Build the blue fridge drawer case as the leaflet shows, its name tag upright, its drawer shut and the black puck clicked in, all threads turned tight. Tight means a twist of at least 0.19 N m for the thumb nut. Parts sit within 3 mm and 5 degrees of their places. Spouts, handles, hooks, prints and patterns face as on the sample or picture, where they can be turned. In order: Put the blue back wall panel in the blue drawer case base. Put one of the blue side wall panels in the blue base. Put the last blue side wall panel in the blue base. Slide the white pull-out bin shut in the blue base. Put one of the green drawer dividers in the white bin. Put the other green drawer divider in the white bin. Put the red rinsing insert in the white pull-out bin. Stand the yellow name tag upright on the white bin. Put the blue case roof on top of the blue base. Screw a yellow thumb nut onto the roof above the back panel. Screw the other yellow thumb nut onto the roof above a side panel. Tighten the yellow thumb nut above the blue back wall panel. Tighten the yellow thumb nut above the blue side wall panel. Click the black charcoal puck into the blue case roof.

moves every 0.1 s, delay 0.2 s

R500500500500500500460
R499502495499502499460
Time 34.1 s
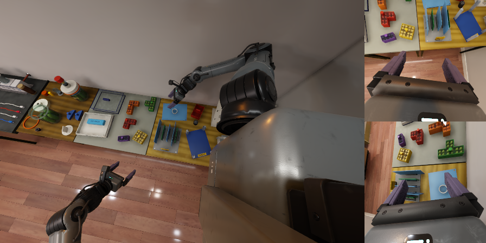C570 R479697359437576483497519598094e584600358 L427682248521582553592502460094e446599149 E420569

R499506487498505498460
R499511479496514493500
R499515473495527487468
R498517468493537485500
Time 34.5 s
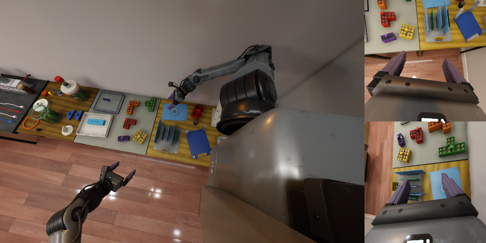C570 R479699355438577486504521598073e584602357 L427682248521582553592502460094e446599149 E420569

R499519464491542487500
R499519462490544490500e497550459
R498519459488544493500e497552449
R497519458487542497500e497544447
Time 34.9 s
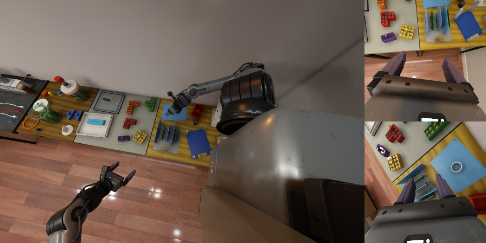C570 R478707341453588507560526575048e584616348 L427682248521582553592502460094e446599150 E420569

R498518461486538499500e498533450
R499514468489528500500e498521463
R498510476495516500500e497511481
R499507487499507500500
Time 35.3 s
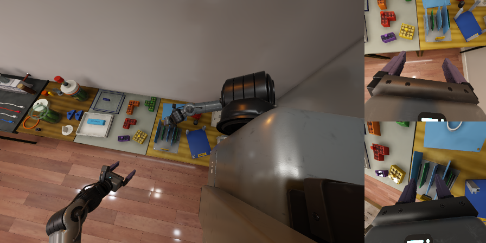C570 R477715323464592513592533521048e583635325 L427682248521582553592502460094e446599150 E420569

R500503495500502500500
hold
hold
hold
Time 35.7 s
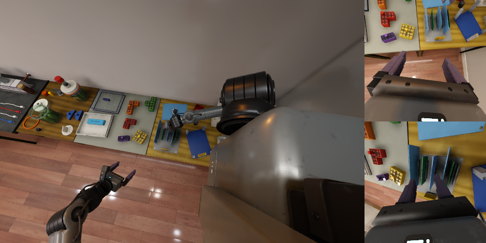C570 R477717317466593515594533510048e581638320 L427682248521582553592502460094e446599150 E420569

R500497501 L500497500
R500491501e500491499 L500491500e500491500
R500485500e500483499 L500484500e500484500
R499483500e499482500 L499483500e500482501
R500488500e500488500 L500489500e500488501
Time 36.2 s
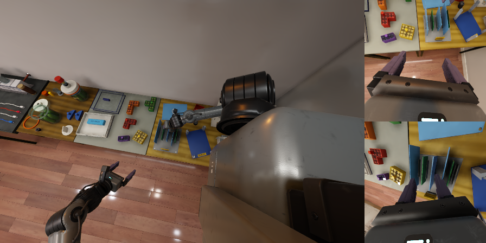C570 R477716318466593515594533511048e582637320 L427682248521582553592502460094e446597149 E420569

Re500495500
hold
hold
hold
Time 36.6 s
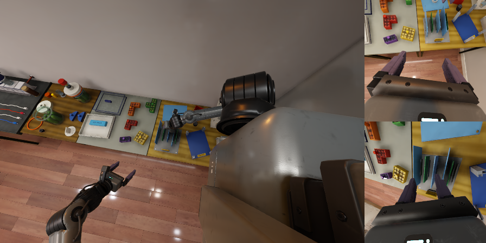C570 R474716317466593515594533510048e578637319 L423681248521582553592502460094e442598149 E420569

hold
hold
B500500497
B500501493
B501502488
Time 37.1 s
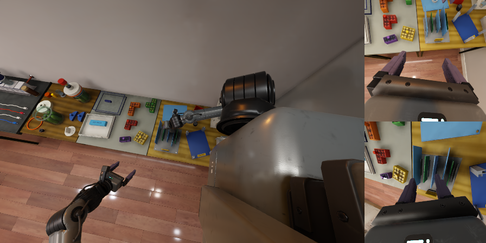C570 R474716317466593515594533510048e578637319 L423681248521582553592502460094e442598149 E420569

B501502483
B501503479
B501503475
B502504470
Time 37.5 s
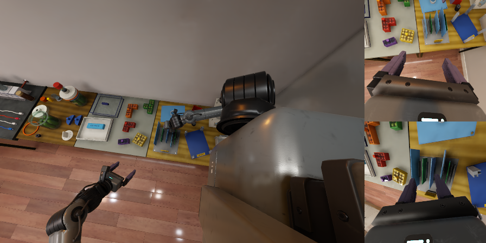C570 R474716318466593515594533510048e578637319 L423681248522582553591502459094e442598149 E420569

B502505466
B502505462
B503505458
B503506454
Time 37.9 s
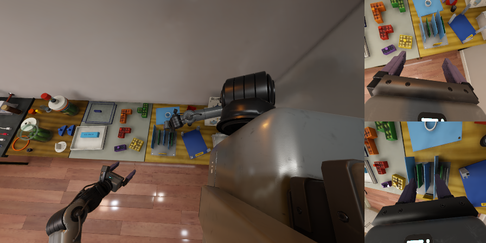C569 R475712323466593515594533509048e578633324 L423677255522582553591502458094e442594155 E420569

B503506451
B503507447
B503507443
B503508440
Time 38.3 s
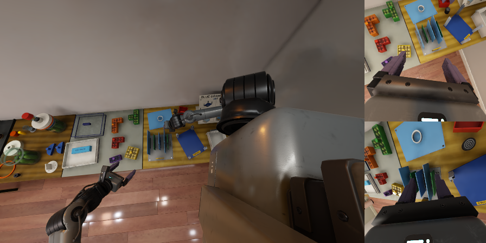C569 R475714320466593515594533508048e578636322 L423679252522582553591502458094e442596151 E420569

B504508437
B504509434
B504509432
B505509429
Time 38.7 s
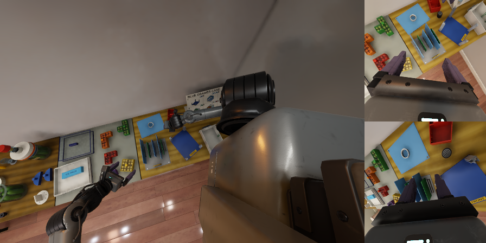C569 R477713324466593516594533507048e579635324 L424678256523582552590502457094e442595155 E420569

B505509426
B505510424
B505510422
B505510421
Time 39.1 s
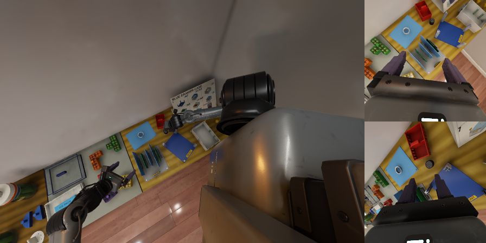C569 R478715322466593516594533507048e580636322 L425680254523582552590502457094e443597153 E420569

B505510419
B505510418
B505511417
B505511416
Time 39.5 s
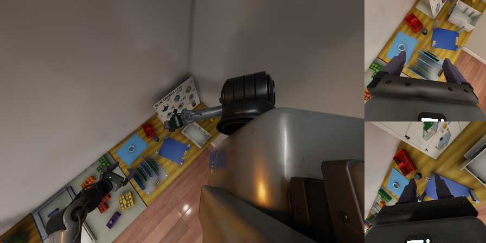C570 R478711320466593516594533507048e579632320 L425676253523582552590502456094e442593151 E420569

B505511415
B505510415
B505510415
B506511416
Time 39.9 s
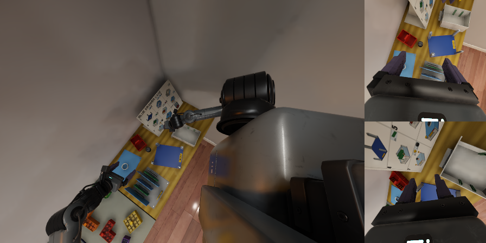C569 R475715322466593516594533507048e577637321 L422681254524582552590502456094e439597152 E420569

B506511416
B505511416
B505511417
B505510419
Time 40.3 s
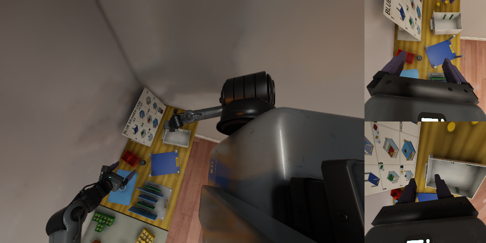C569 R475713327466593516594533507048e577635327 L422678259523582552590502457094e440595158 E420569

B505510421
B505510422
B505510423
B504509425
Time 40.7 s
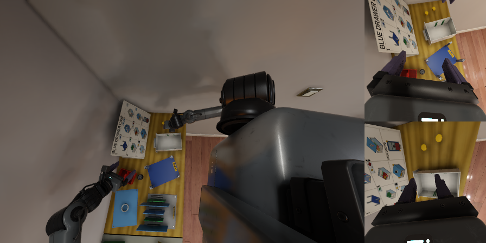C569 R477714322466593516594533507048e579635322 L425679254523582552590502457094e442596152 E420569

B504509428
B504509430
B504509433
B504508436
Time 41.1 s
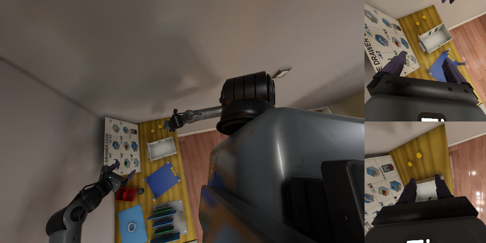C569 R473714324466593516594533507048e575636323 L420680256523582552590502456094e437596155 E420569

B504508439
B504508443
B503507446
B503506449
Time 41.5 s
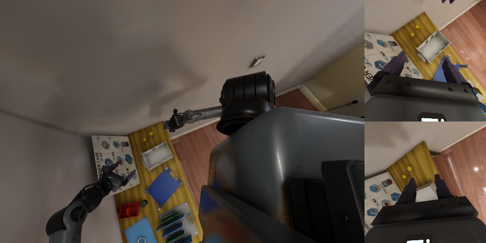C570 R475714314466593516594533507048e577635314 L422679247523582552590502457094e439596146 E420569

B503506453
B503506457
B502505461
B502504465
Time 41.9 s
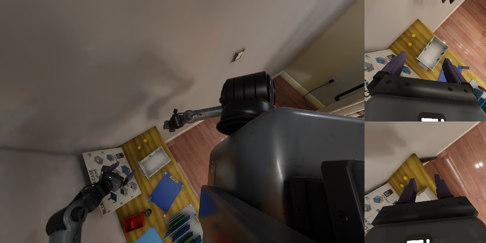C569 R479717320466593515594533509048e582639321 L427682251522582553591502458094e446599151 E420569

B502504469
B501504473
B501503478
B501502482
